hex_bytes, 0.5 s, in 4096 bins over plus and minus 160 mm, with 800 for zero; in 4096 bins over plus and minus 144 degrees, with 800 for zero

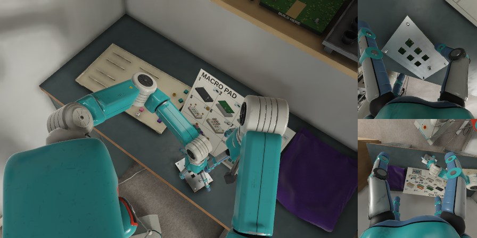R 163 686 269, 0 100 0, -26 0 97, 126, tips 0 -73 123, 72 0 123, 0 72 123, -72 0 123. L 107 1196 430, 1 100 0, 84 -1 54, 90, tips 0 52 123, 96 0 109, 0 -52 123, -95 0 109. Base. Camera 1245, 3 88 48, 100 -4 0

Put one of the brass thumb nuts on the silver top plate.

8008008008008008000008008008008008008008008008008008008008008077D78008038001CE8008B180C74980087D80075B80D8B280087C800800800
